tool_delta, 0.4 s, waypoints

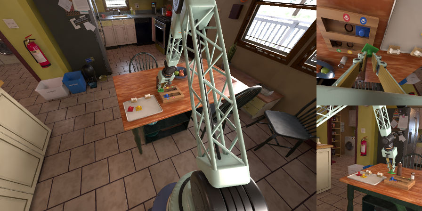R 28 709 959, -18 89 42, -93 -2 -36, 22. Camera 838, 0 71 70, 100 0 0

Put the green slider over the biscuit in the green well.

R488466516485493470498
